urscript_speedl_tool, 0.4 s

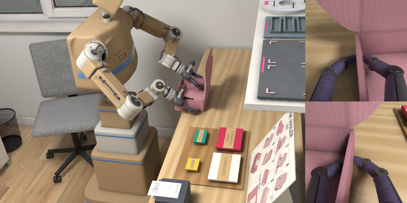R 110 1123 1693, 81 56 -16, -20 2 -98, 0, tips 0 -17 145, 0 0 145. L 173 1112 1919, 79 55 -27, -31 -1 -95, 8, tips 0 19 144, 0 -5 145. Base. Camera 1140, -6 53 85, 99 11 0

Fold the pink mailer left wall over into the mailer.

speedl(in_tool([0.000, 0.000, 0.000, 0.00, 0.00, 0.00]), a=5) # right
rq_move(255) # right
set_thumb([0.000, 0.000, 0.000]) # right
set_index([0.000, 0.000, 0.000]) # right
speedl(in_tool([0.004, 0.000, -0.003, 0.00, 0.00, 0.00]), a=5) # left
rq_move(255) # left
set_thumb([0.000, 0.000, 0.000]) # left
set_index([0.000, 0.005, -0.003]) # left
set_base([0.000, 0.000, 0.000])
